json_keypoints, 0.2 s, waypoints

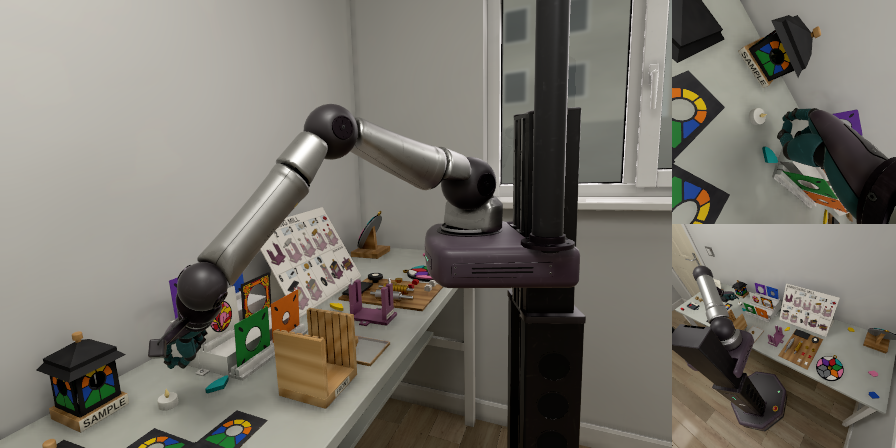R 603 272 88, -12 -39 -91, 95 -31 1, 0, tips 33 78 95, 29 110 122, 5 40 64, -10 37 59, -22 37 55. Base. Camera 186 975 485, 18 -97 -18, -98 -17 -6
{"arm": {"points": [617.7, 319.1, 197.4, 593.3, 275.0, 88.1, 612.3, 268.7, 88.2], "thumb": [32.6, 77.7, 94.8], "index": [29.2, 110.4, 121.5], "middle": [4.9, 40.3, 63.9], "ring": [-10.0, 37.5, 58.7], "little": [-22.1, 37.1, 54.6]}, "base": [0.0, 0.0, 0.000]}

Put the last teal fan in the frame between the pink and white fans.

{"arm": {"points": [610.6, 305.0, 192.6, 585.0, 273.0, 79.4, 602.6, 263.5, 79.8], "thumb": [33.0, 78.0, 94.3], "index": [29.3, 110.3, 121.5], "middle": [4.9, 39.6, 64.7], "ring": [-10.0, 37.5, 58.6], "little": [-22.0, 37.8, 54.2]}, "base": [-0.1, -0.2, 0.000]}
